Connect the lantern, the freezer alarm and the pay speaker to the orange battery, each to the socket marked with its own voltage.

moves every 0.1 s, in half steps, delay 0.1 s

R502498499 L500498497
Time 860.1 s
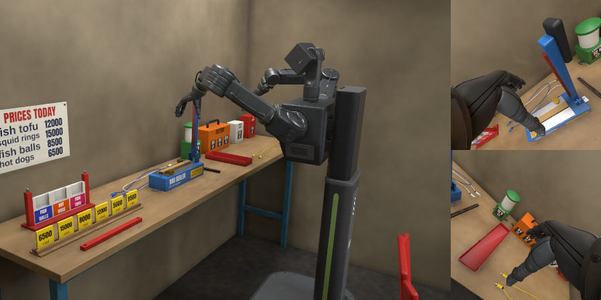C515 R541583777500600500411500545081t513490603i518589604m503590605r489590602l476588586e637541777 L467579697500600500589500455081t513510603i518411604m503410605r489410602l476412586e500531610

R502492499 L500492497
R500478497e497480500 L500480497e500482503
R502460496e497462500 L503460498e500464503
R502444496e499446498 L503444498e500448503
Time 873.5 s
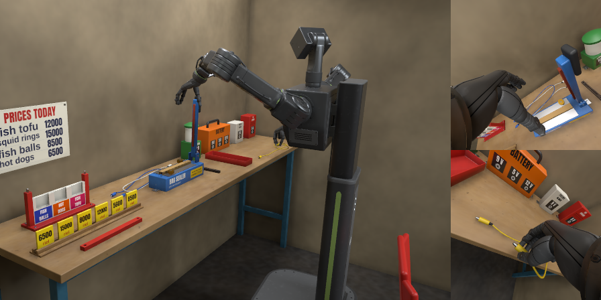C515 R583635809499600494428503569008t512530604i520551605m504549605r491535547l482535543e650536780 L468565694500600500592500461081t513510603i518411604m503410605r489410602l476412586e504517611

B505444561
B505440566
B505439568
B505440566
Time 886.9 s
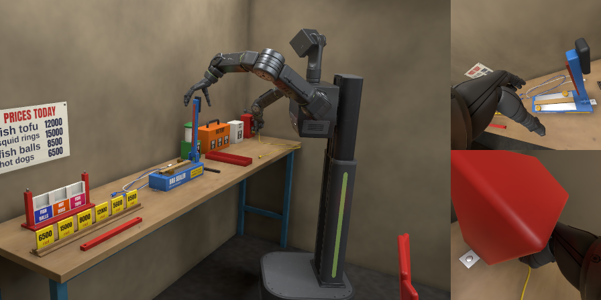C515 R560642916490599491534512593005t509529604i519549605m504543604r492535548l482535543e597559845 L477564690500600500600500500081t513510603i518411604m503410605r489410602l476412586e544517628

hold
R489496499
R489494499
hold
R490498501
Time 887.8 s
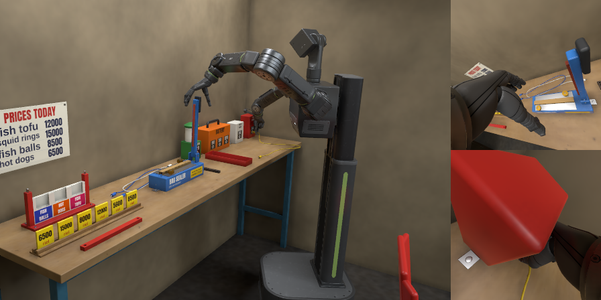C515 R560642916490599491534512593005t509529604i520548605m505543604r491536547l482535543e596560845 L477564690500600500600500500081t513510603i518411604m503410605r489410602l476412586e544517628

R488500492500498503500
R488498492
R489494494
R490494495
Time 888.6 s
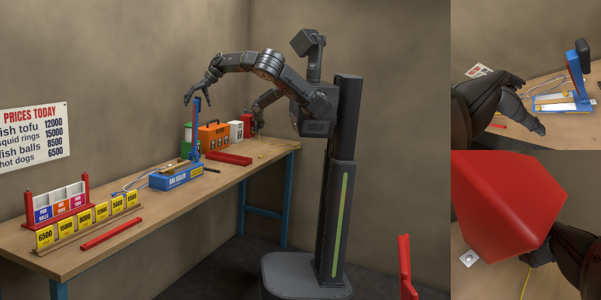C515 R560642916490599491534512593005t510530604i520550605m506544605r491536547l482535543e597558845 L477564690500600500600500500081t513510603i518411604m503410605r489410602l476412586e544517628

hold
hold
R496498496
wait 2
R497498494
R502498493
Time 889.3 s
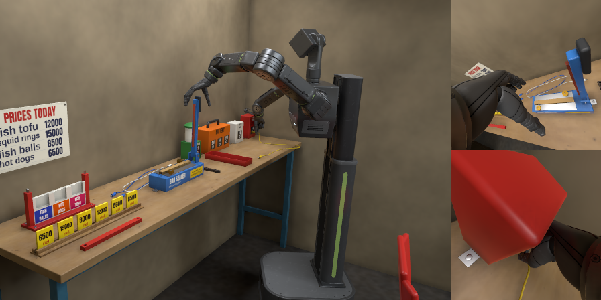C515 R560642915490599491534512593005t510530604i521550605m506544605r491536547l482535543e597558845 L477565690500600499600500500081t513510603i518411604m503410605r489410602l476412586e544517627

R503498492
hold
R505498493
R503496497
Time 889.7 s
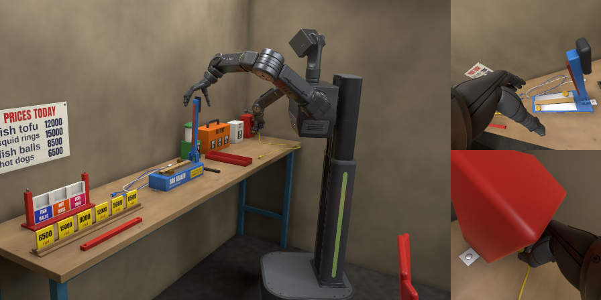C515 R560642915489599491534512593004t512530604i521550605m506544605r491536547l482535543e598557845 L476565690500600499600500500081t513510603i518411604m503410605r489410602l476412586e544517627

R502498496
R500498497
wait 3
Ri497488496
R500498497t502514495i498491497m499495497r500499501l500500501
Rt501503499i499499499m499504499r500498504l501499502
Rt501494501i500505500m500511501r500499505l501498506
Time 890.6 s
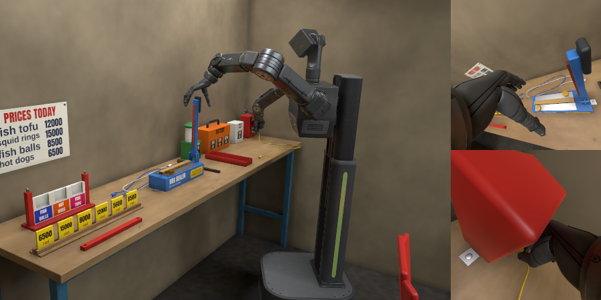C515 R560642915489599491534513593005t512530604i521550606m506544605r491536548l481535543e598557845 L477565690500600500600500500081t513510603i518411604m503410605r489410602l476412586e544517627

R500498497t501492501i500506500m500512501r500499504l500498504
Rt501492501i499505500m500509501
Rt500496500i499502500r500500502l500500501
Rm500501500r500500502l501500501
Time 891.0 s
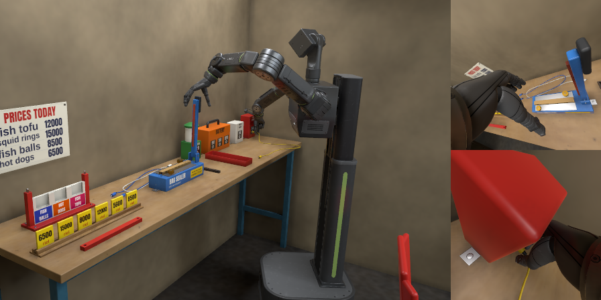C515 R560642915489599490533513593022t513522605i520557605m506556605r491534552l481533547e598557845 L477565690500600500600500500081t513510603i518411604m503410605r489410602l476412586e544517627

R509490495t500498500i500502500m500502500l501500501
R522478488500498500500r500500502l500500501
R534462481500492500500l500500501
R544452474503482500500l500500501
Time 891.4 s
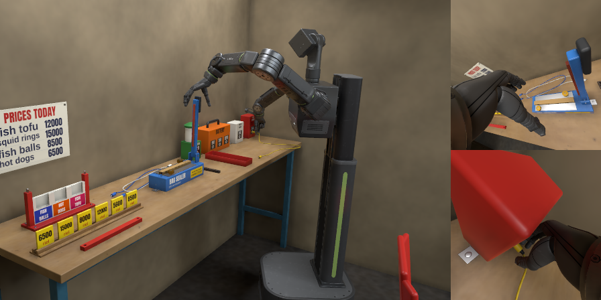C515 R562641914489599491533513594025t513521605i520558605m506558605r491534555l482533549e599556845 L476565690500600499600500500081t513510603i518411604m503410605r489410602l476412586e544517627

R540450472503476500500
R531460475501472499500
R518474481500478500500
R511488488
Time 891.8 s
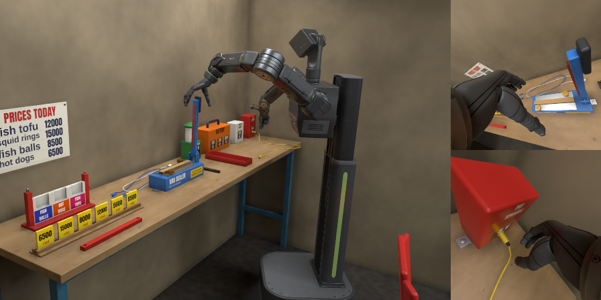C515 R568633910491599491519511598026t513520605i520559605m506559605r491534555l482533550e607543843 L477565690500600500600500500081t513510603i518411604m503410605r489410602l476412586e544517627

hold
R503496497
hold
hold
B501502500
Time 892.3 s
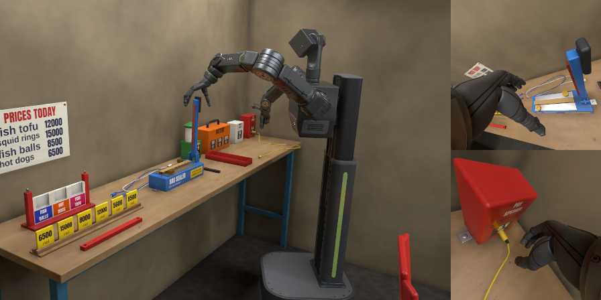C515 R568633909491599490517511598026t513520605i520559605m506559605r491534555l482533550e607542843 L477565690500600500600500500081t513510603i518411604m503410605r489410602l476412586e544517628

B505507497
B510515494
B515524491
B520532488
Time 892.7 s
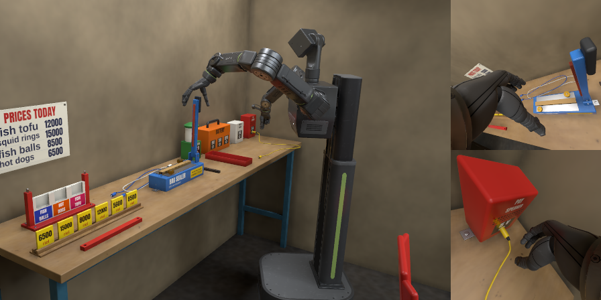C515 R568633906491599490518512598026t513520605i520559605m506559605r491534555l482533550e607542840 L474564689500600499600500499081t513510603i518411604m503410605r489410602l476412586e542517625

B525539485
B529545482
B533550480
B536554478
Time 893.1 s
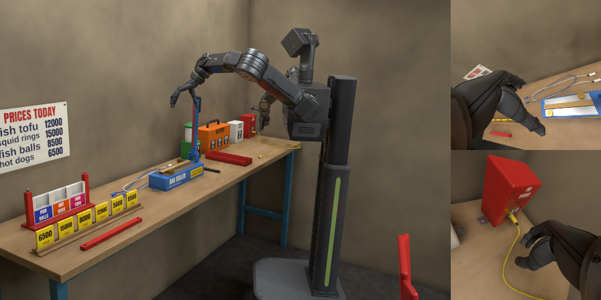C515 R565633889490599491523511597026t513520605i520559605m506559605r491534555l482533550e600542820 L460565676500600499600500494081t513510603i518411604m503410605r489410602l476412586e523517609

B538557477
B539559477
B540561476
B540561476
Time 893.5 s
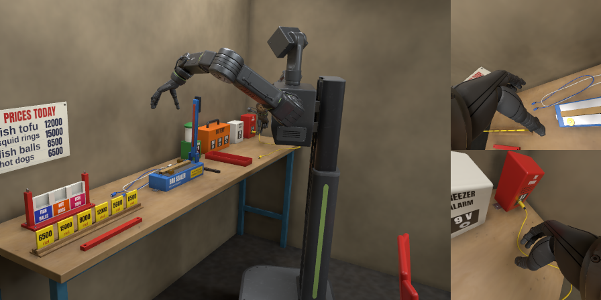C515 R560633868490599491529511595026t513520605i520559605m506559605r491534555l482533550e591542797 L441565662500600500599500487081t513510603i518411604m503410605r489410602l476412586e500517591

B539559476
B537556478
B535553479
B532549481
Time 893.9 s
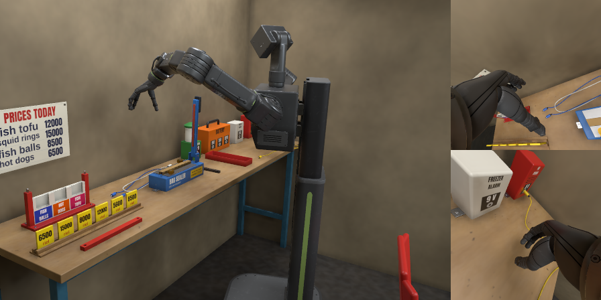C515 R555633847489599492536511593026t513520605i520559605m506559605r491534555l482533550e580542775 L422565651500600500598500480081t513510603i518411604m503410605r489410602l476412586e476517576

B528543483
B524536486
B519529488
B514521491
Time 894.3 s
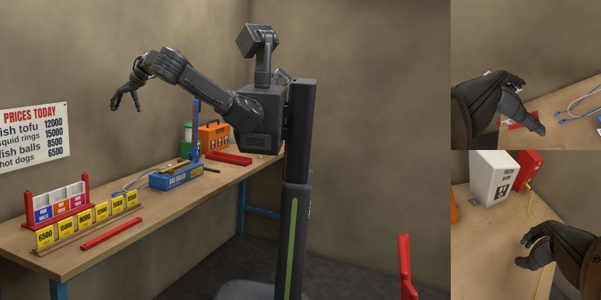C515 R550632835489599493539511591026t513520605i520559605m506559605r491534555l482533550e574542763 L410565644500600500597500477081t513510603i518411604m503410605r489410602l476412586e463517568

B508513495
hold
hold
hold
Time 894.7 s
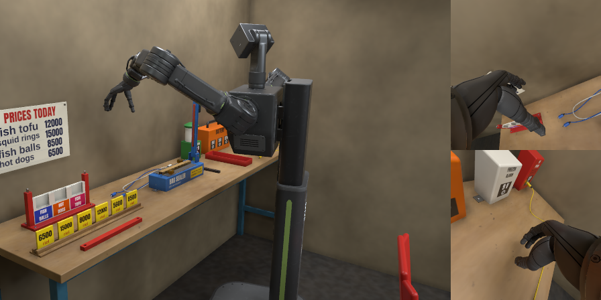C515 R549632831489599493540511591026t513520605i520559605m506559605r491534555l482533550e571542758 L406565642500600500597500475081t513510603i518411604m503410605r489410602l476412586e456517565

hold
hold
hold
hold
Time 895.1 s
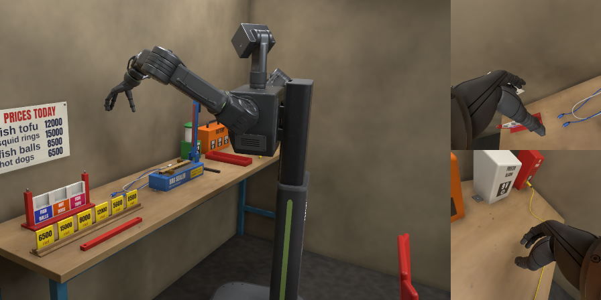C515 R549633832489599493540511591026t513520605i520559605m506559605r491534555l482533550e571542758 L406565642500600500597500475081t513510603i518411604m503410605r489410602l476412586e456517565

hold
R501494498
R492474497500496500500
R481450497500488500500
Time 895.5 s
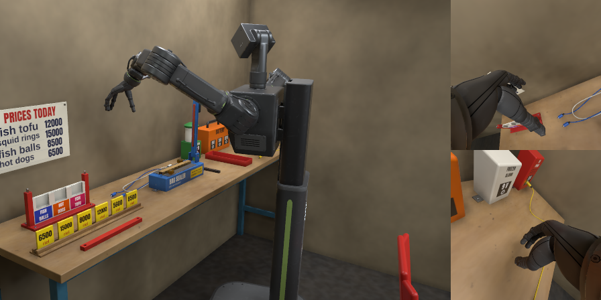C515 R549632832489599493540511591026t513520605i520559605m506559605r491534555l482533550e571542758 L406565642500600499597500475081t513510603i518411604m503410605r489410602l476412586e456517565

R458430491503470499500
R440420486504452498500
R430428479506436499500
R432438476506428499500
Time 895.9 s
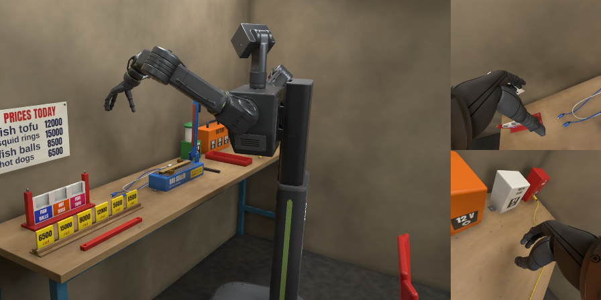C515 R542621831491599492523510597026t513520605i520559605m506559605r491534555l482533550e573537756 L406565642500600499597500475081t513510603i518411604m503410605r489410602l476412586e456517565

R447454472504424501500
R462466467504422501500
R482478462504422501500
R497488457506422502500
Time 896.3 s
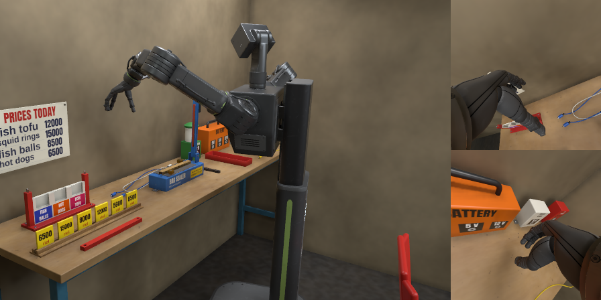C515 R533614825496600492474507596026t513520605i520559605m506559605r491534555l482533550e579534752 L406565642500600499597500475081t513510603i518411604m503410605r489410602l476412586e456517565

R518496452505422503500
R533504447505422503500
R552516443503420502500
R567528439503420502500
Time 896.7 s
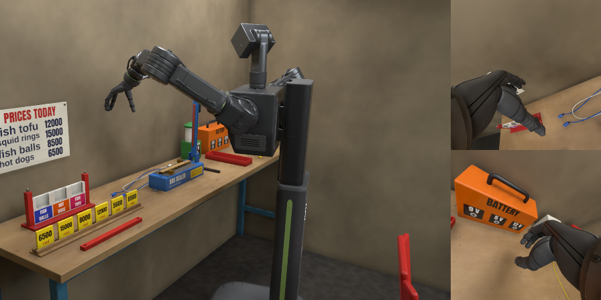C515 R536613819498600494439504579026t513520605i520559605m506559605r491534555l482533550e588539747 L406565642500600500597500475081t513510603i518411604m503410605r489410602l476412586e456517565

R584546436502422504500
R592562434502426504500
R588576441501438506500
R575582452501452503500
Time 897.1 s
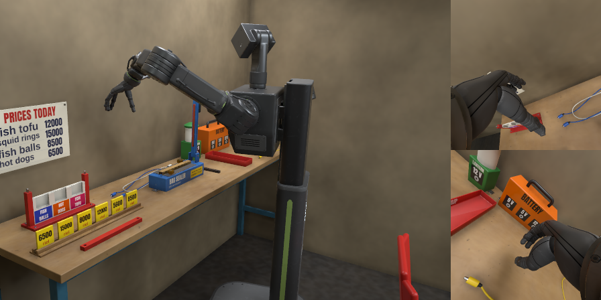C515 R549621809499600495411501546026t513520605i520559605m506559605r491534555l482533550e601553739 L406565642500600500597500475081t513510603i518411604m503410605r489410602l476412586e456517565

R553574468499470502500
R531558482500484500500
R514538490
R507520493
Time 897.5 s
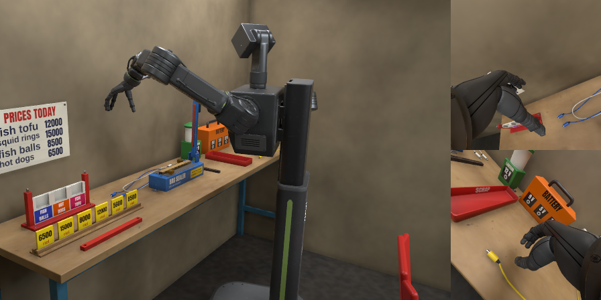C515 R557633804498600495405499530026t513520605i520559605m506559605r491534555l482533550e604564736 L406565642500600500597500475081t513510603i518411604m503410605r489410602l476412586e456517565

R503508495
hold
hold
R501500498
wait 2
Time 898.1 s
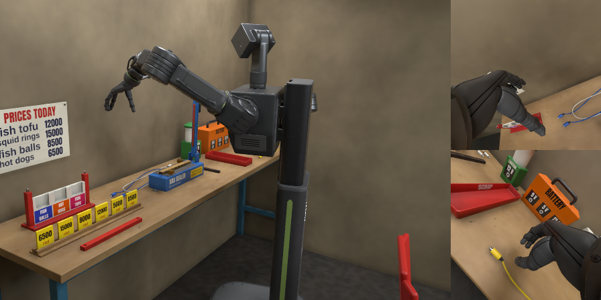C515 R558635803498600495404500530026t513520605i520559605m506559605r491534555l482533550e604566736 L406565642500600500597500475081t513510603i518411604m503410605r489410602l476412586e456517565

hold
R503506485500498500500t500501500i500499500
R502518472t500502500m500499500
R504534457t500501500i500498500
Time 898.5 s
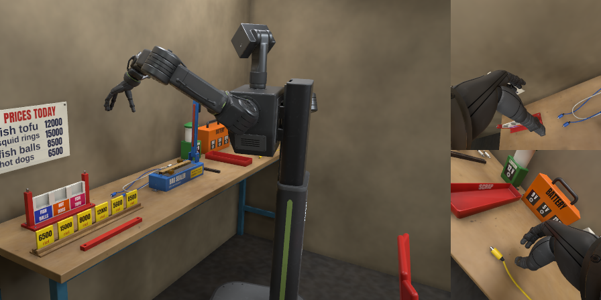C515 R558636802498600495404500529025t513521605i520558605m506559605r491534555l482533550e604566735 L406565642500600499597500475081t513510603i518411604m503410605r489410602l476412586e456517565

R503548452t500502500i500498500m500498500
R504554462t500501500
R501554477t500502500i500498500m500498500
R501546491t500505499i500497499m500498499
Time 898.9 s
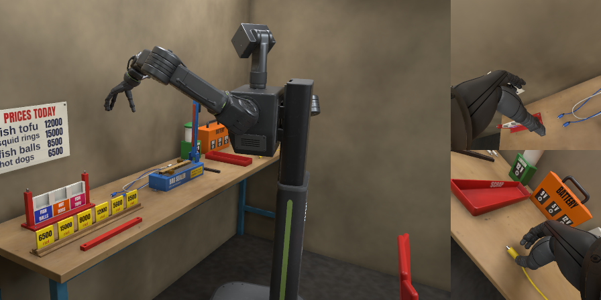C515 R558644796498600495404500529022t513522605i520556605m506557605r491534555l482533550e606568732 L406565642500600500597500475081t513510603i518411604m503410605r489410602l476412586e456517565

R499534497t500501500i500499500m500499500
R501518498
R501506498
hold
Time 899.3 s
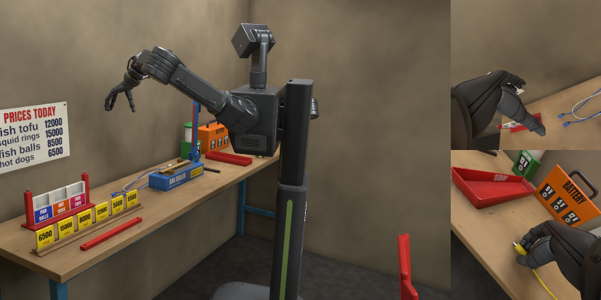C515 R558650795498600495404500529019t513524605i520555605m506555605r491534555l482533550e605572732 L406565642500600499597500475081t513510603i518411604m503410605r489410602l476412586e456517565

Rt500503500i500497500m500497500
R501500498t500505500i500495500m500495500
Rt500505500i500495500m500495500
Rt500505500i500494500m500495500
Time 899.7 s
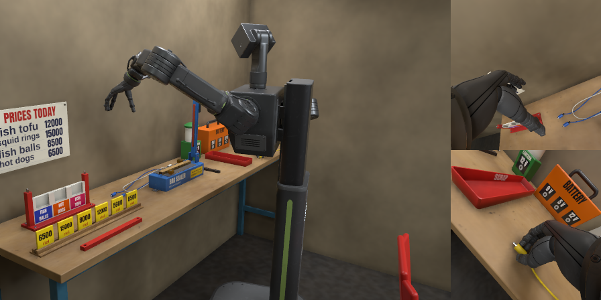C515 R558650795498600495404500529012t513527605i520552606m506551605r491534555l482533550e605573732 L406565642500600500597500475081t513510603i518411604m503410605r489410602l476412586e456517565

Rt500500499i500499500m500495500
Rm500495500
Rt500508498i499495499m500498499
Rt501518495i498490497m499495497r500500498l501500499
